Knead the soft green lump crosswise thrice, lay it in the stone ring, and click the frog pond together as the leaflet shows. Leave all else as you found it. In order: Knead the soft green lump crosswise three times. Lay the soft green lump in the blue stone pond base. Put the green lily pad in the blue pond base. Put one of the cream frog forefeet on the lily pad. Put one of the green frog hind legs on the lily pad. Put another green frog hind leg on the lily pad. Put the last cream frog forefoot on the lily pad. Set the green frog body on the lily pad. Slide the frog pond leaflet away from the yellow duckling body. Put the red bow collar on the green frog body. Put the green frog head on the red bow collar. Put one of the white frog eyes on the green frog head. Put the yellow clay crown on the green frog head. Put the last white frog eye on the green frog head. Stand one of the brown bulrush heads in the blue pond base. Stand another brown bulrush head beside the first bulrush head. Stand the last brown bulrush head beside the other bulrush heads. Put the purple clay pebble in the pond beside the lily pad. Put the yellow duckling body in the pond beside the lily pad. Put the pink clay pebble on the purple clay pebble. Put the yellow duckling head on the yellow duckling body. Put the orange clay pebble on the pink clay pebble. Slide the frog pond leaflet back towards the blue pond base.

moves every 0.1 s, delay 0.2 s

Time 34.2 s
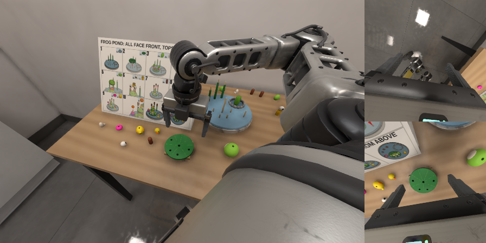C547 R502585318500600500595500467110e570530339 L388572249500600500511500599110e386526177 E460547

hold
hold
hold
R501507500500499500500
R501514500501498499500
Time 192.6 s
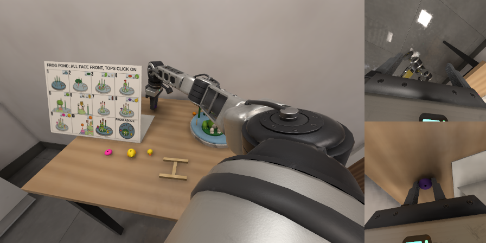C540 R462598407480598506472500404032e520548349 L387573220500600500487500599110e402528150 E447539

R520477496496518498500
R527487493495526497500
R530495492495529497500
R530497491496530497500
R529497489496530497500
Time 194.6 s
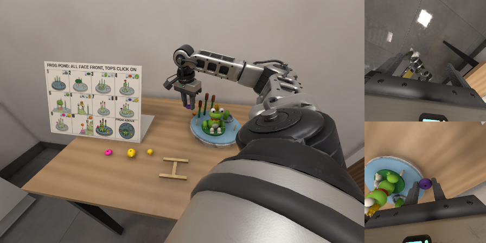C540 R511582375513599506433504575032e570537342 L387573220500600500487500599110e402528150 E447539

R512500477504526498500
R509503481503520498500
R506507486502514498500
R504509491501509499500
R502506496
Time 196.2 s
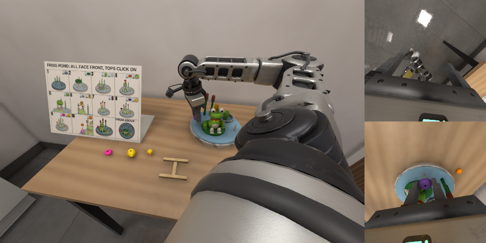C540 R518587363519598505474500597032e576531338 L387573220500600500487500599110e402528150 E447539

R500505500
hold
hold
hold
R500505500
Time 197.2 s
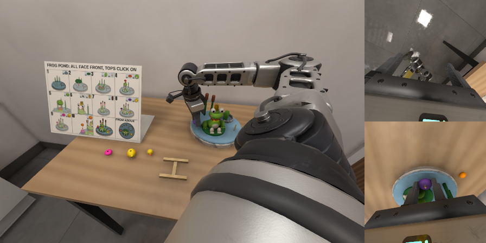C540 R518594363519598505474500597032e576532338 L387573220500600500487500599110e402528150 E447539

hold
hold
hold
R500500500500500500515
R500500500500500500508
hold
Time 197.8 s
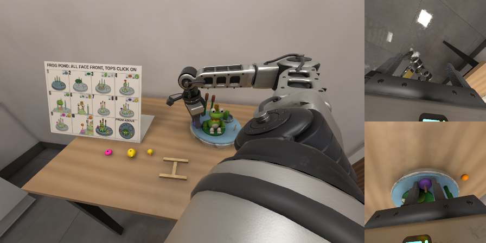C540 R518595363519598505474500597032e575532339 L387573220500600500487500599110e402528150 E447539

hold
R499494499
R498484499500499500500
R489479494499496501516
R476481487498492502500
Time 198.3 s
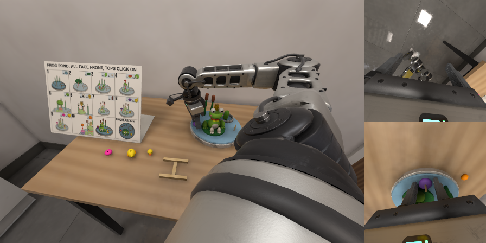C540 R517593362519598505474500597040e575532338 L387573220500600500487500599110e402528150 E447539

R463488481497488502500
R455494477496485503500
R450497474496484504500
R449498473497484504500
R449499473497484504500e454515512
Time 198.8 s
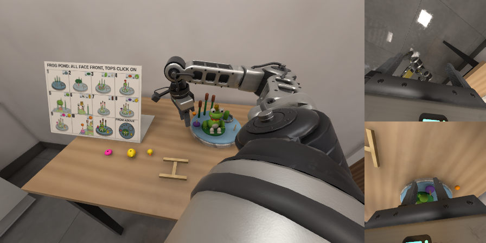C540 R500586353514599504455503589040e561544346 L387573220500600500487500599110e402528150 E447539

R449499473497483504500e454504510
R449499474497483505500e456496508
R450501474497484505500e456493505
R454503476498485504500e460497502
R462507479499487504500
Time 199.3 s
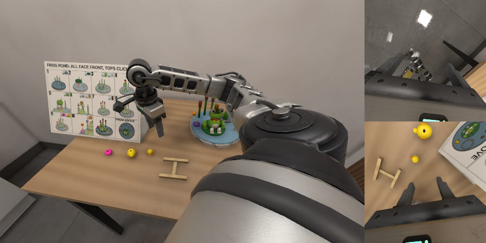C540 R472585339505600502429503571056e535547351 L387573220500600500487500599110e402528150 E447539

R471509485499490503500
R480510490499494502500
R488507494500497502500
R496503497
hold
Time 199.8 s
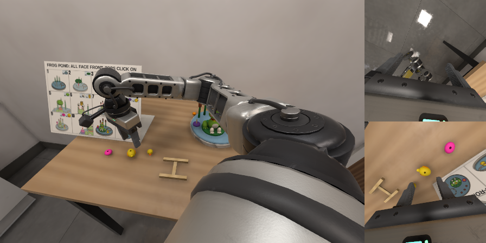C540 R455589330500600500417500556056e522549349 L387573220500600500487500599110e402528150 E447539

hold
hold
R501505499499502500494
R501511498499505500500
R501517499
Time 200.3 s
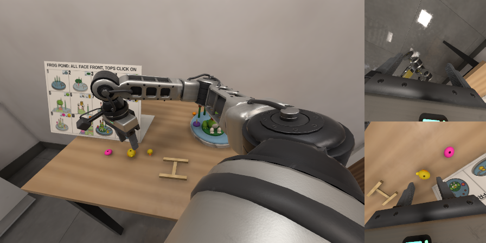C540 R455590329500600500417500556056e523550349 L387573220500600500487500599110e402528150 E447539

R500520499500502500500
R500519500
R500517500
R500512500
R500508500
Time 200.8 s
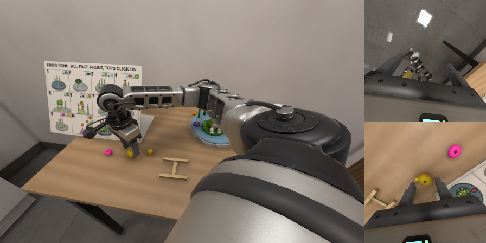C540 R455600329500600500420500560050e524554348 L387573220500600500487500599110e402528150 E447539

hold
hold
R500500500500500500474
hold
hold
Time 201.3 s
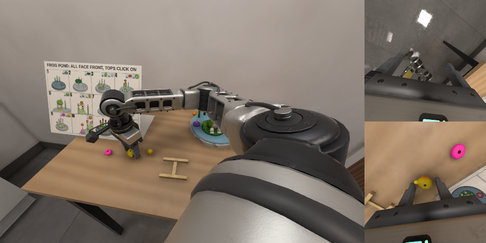C540 R455602329500600500420500560034e524554348 L387573220500600500487500599110e402528150 E447539

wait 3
R500489500
R501478500500499500500
R506469501500495500500
R513467503500490500500
R523472506500482500500
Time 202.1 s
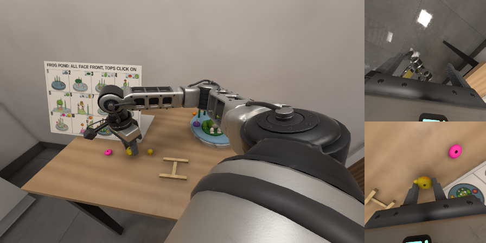C540 R455596329500600500419500558034e524551349 L387573220500600500487500599110e402528150 E447539

R532480508500475500500
R536486509500472499500
R537488509500471499500
R536488509500471500500
R536488509500472500500
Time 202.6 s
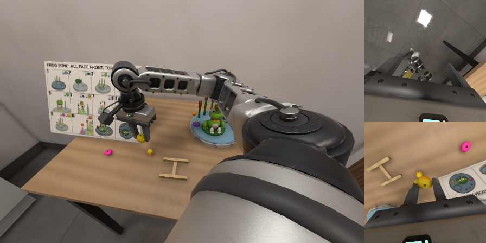C540 R470583332500600500402500521034e541544351 L387573220500600500487500599110e402528150 E447539

R537489509500472499500
R537489509500471499500
R536488509500471500500
R536488509500471500500
R536488509500471499500
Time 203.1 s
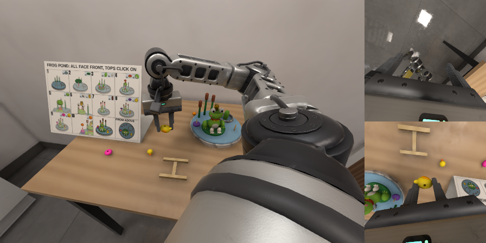C540 R491577337500600500406500467034e563537345 L387573220500600500487500599110e402528150 E447539

R536488509500471499500
R536488509500471500500
R536488508500471500500
R536488508500471500500e530490472
R536488509500471500500
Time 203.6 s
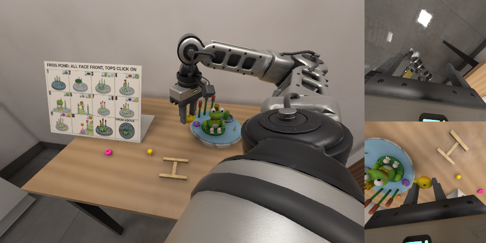C540 R511570342500600500436500423034e583528332 L387573220500600500487500599110e402528150 E447539

R537490510500471499500
R537491509500470499500
R537493509500470499500
R537496509500470500500
R537500509500471500500e515492470
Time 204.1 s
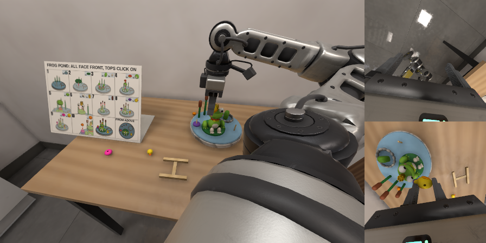C540 R531565347500600500487500401034e596524316 L387573220500600500487500599110e402528150 E447539

R536504509500471499500
R534516508500473499500
R529529508500476500500
R522534506501482500500
R515533503501488500500
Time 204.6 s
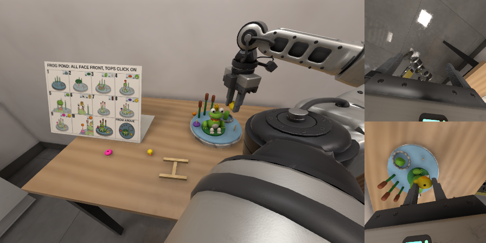C540 R550569352500600500538500407034e603523302 L387573220500600500487500599110e402528150 E447539

R509527502500492499500
R505519501500496499500e501504499
R502510500500498500500
hold
hold
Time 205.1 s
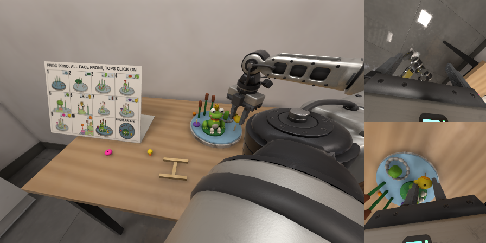C540 R556584353501600500554500416034e604525299 L387573220500600500487500599110e402528150 E447539

hold
R499501501500501500500
R499503501
R499505501500501500500
R500505500
R500505500
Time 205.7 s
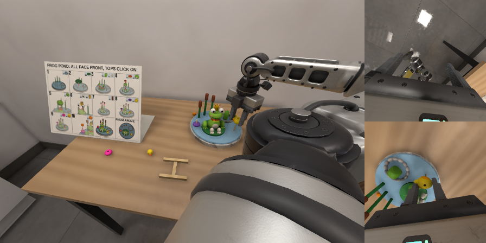C540 R556585353500600500553500415034e604525300 L387573220500600500487500599110e402528150 E447539

R500505500
R500505500
R500505500
R500505500
R500505500500500500500
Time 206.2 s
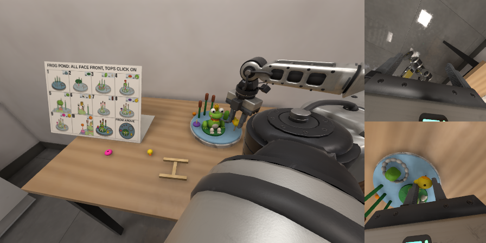C540 R556587354500600500553500415034e604525300 L387573220500600500487500599110e402528150 E447539

R500501501
R500501500
hold
hold
hold
hold
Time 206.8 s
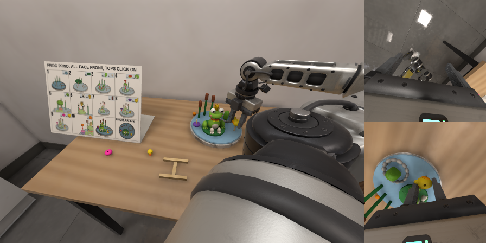C540 R556587354500600501553501415034e604525300 L387573220500600500487500599110e402528150 E447539

hold
hold
R500502499
R500503499
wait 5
R500503498
R499503499
hold
R499503500
R499503501
R500503501
hold
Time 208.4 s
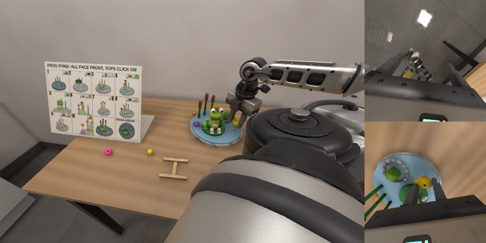C540 R556587354501600501553500415034e603525300 L387573220500600500487500599110e402528151 E447539

R501503501
R502503501
hold
R501503499
R501503499
hold
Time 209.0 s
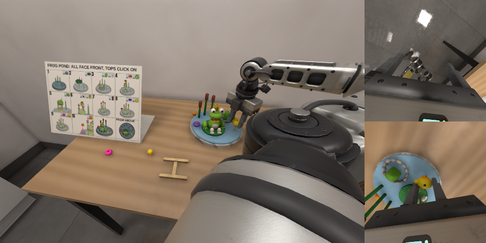C540 R556587354500600501553500415034e604525300 L387573220500600500487500599110e402528151 E447539

R501503497
R500503497
R498503498
R500502500
hold
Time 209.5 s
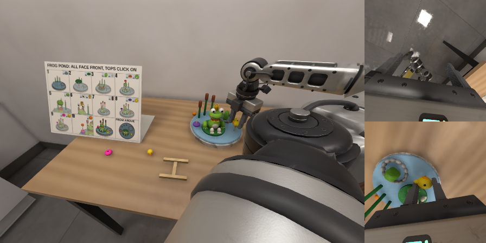C540 R556588353500600501553500415034e604525300 L387573220500600500487500599110e402528150 E447539

R501501500
R501502500
R500504500
R500504501
R500504501
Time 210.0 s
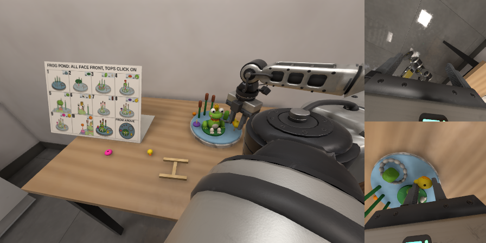C540 R556589353500600501553500415034e604525299 L387573220500600500487500599110e402528150 E447539

R500504500
R501504500
R500504500
R500503500
R500503500499500500500
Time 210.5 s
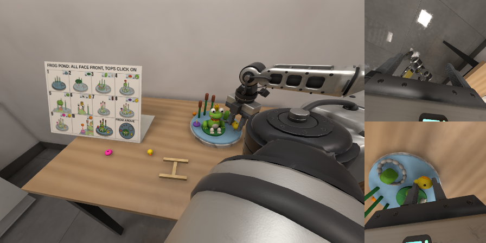C540 R556591353500600501553500415034e604525300 L387573220500600500487500599110e402528150 E447539

R500504500
R500504500
R500504500
R500504500
R500504500
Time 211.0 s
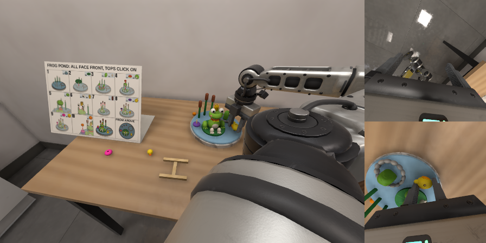C540 R556593353500600500553500415034e603525300 L387573220500600500487500599110e402528150 E447539

R500503500
R500503500500500501500
R500504500
R500504500
R500504500
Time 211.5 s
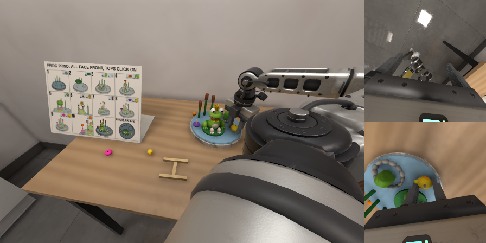C540 R556595353500600500553500415034e603525300 L387573220500600500487500599110e402528150 E447539

R500504500
hold
R501505500
hold
hold
R501504500
hold
R500501501500500500500
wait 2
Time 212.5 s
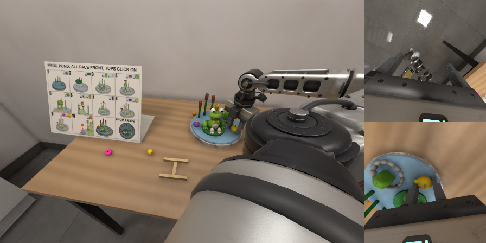C540 R556596353499600500553500415034e603525301 L387573220500600500487500599110e402528150 E447539

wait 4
R500501500500499499500
hold
hold
R500501500500500500514
R500501500500500500508
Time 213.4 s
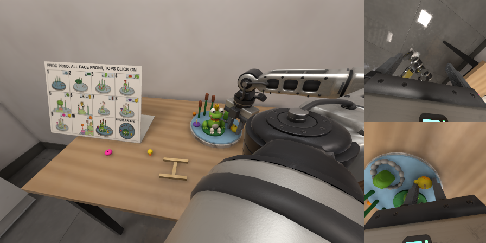C540 R556596353500600500554500416034e603524301 L387573220500600500487500599110e402528150 E447539

hold
hold
R500494500
R500484500
R499472500500500500505
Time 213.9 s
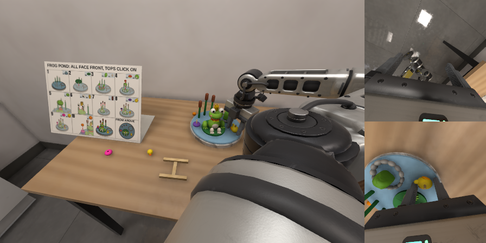C540 R556595353500600500554500416042e603524301 L387573220500600500487500599110e402528150 E447539

R497461499
R493452498499498500500e499499502
R486447497499496500500e497499509
R474454496500493500500e493498519
R459469493500490500500e487501532
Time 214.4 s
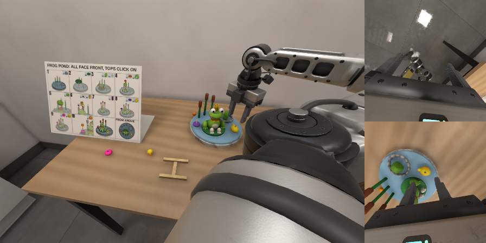C540 R553573352500600500556500417047e603523301 L387573220500600500487500599110e402528150 E447539

R448486491499487500500
R444501490499486500500
R444509489500486500500
R445512489500487500500
R445513490500487501500
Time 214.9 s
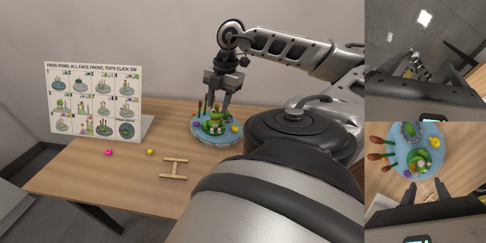C540 R526566347501600500574500432047e592525322 L387573220500600500487500599110e402528150 E447539

R445513490500486501500
R445513489500486501500
R445513489500486501500
R445513490500486500500e443520527
R445513490500487500500
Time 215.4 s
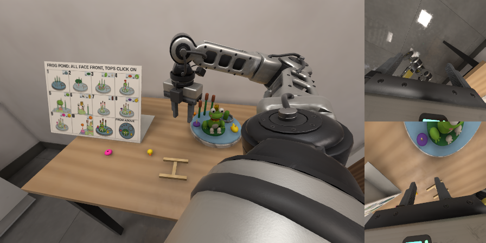C540 R496573342500600500589500454047e566536344 L387573220500600500487500599110e402528150 E447539

R444513490500487501500
R445513489500486501500
R445513489500486501500e445506504
R445513490500486501500e447500500
R445512491500486501500e449501496 L500500500
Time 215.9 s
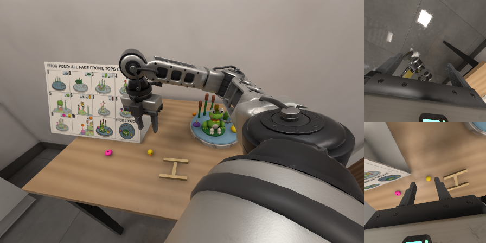C540 R466580336500600500598499478047e534544351 L387573220500600500487500599110e402528150 E447539

R445513490500486501500
R450513491500488501500
R458513493500490501500
R468512495500492501500
R478510497500494501500
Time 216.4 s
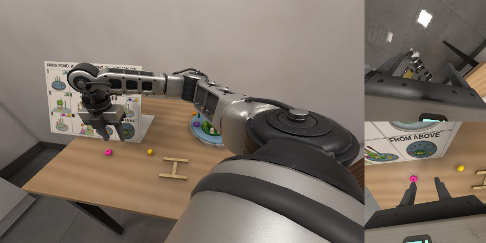C540 R438587331500600499600500501047e507545346 L387573220500600500487500599110e402528150 E447539

R487506499501496501500
hold
R499500500500500500500
hold
hold
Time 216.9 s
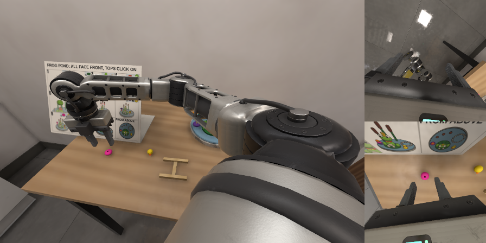C540 R432590330500600500600500508047e501546344 L387573220500600500487500599110e402528150 E447539

R500506501500500500494
R499512501
R500518501500501500500
R500521500
R500520500
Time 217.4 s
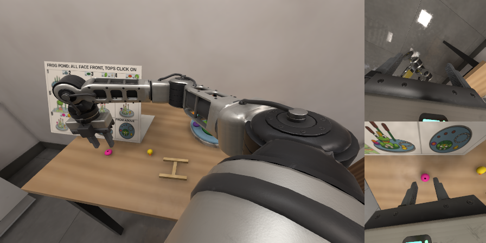C540 R431595330500600500600500507041e502548343 L387573220500600500487500599110e402528150 E447539

R500516499
R500511500
R500508500
hold
hold
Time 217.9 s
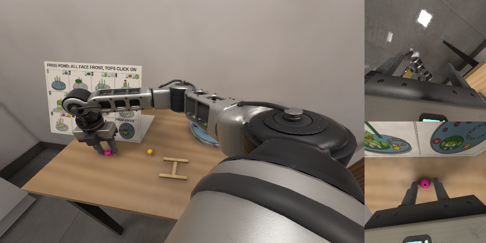C540 R431603330500600500600500507041e502551343 L387573220500600500487500599110e402528150 E447539

R500500500500500500474
hold
hold
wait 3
R500490500
R501479501
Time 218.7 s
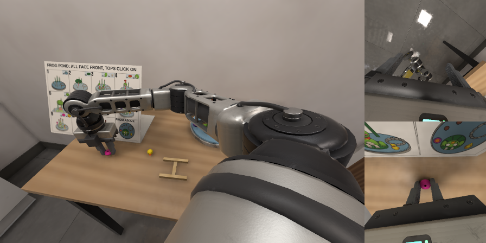C540 R431603330500600500600500507025e502551343 L387573220500600500487500599110e402528150 E447539

R508469503500499501500
R518466507500497500500
R534473513500495500500
R547483518500494500500
R553489521500493499500
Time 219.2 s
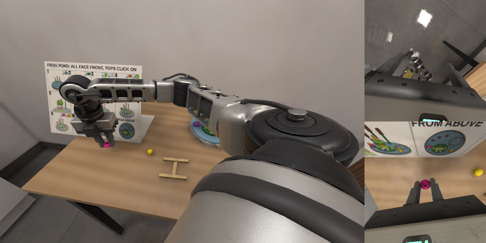C540 R437589332499600500600501510025e510545347 L387573220500600500487500599110e402528150 E447539

R554492521500493499500
R555495521499493499500
R555497521499492499500
R555497521500492499500
R555497521500493499500
